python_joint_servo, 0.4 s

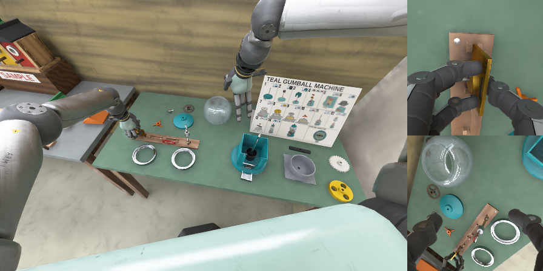R joints 125 40 -119 109 -67 5 -37, 590 -207 336, 34 2 -94, -91 -25 -34, 78, tips 0 -49 145, 23 102 129, 0 47 147, -23 102 129. L joints 85 19 -126 43 -47 20 -74, 724 268 53, 17 -7 -98, 92 -33 19, 29, tips 0 15 147, 23 -1 139, 0 -31 147, -23 -1 139. Torso joints 730. Base. Camera 127 -13 730, 59 -10 -80, -17 -99 0
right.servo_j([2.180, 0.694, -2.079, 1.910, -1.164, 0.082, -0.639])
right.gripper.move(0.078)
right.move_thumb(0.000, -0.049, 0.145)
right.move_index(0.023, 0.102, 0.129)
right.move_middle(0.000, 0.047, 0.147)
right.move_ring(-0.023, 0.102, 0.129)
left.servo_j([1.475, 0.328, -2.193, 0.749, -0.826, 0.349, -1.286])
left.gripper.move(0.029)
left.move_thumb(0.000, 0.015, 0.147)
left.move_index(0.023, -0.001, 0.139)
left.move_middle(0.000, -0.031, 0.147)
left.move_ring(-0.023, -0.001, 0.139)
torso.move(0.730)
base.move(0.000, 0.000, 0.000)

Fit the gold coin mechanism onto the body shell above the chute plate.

right.gripper.move(0.079)
right.move_thumb(0.000, -0.048, 0.145)
right.move_middle(0.000, 0.048, 0.147)
left.servo_j([1.586, 0.407, -2.144, 0.944, -0.901, 0.275, -1.236])
left.gripper.move(0.013)
left.move_thumb(0.000, -0.007, 0.136)
left.move_index(0.023, 0.009, 0.133)
left.move_ring(-0.023, 0.008, 0.134)
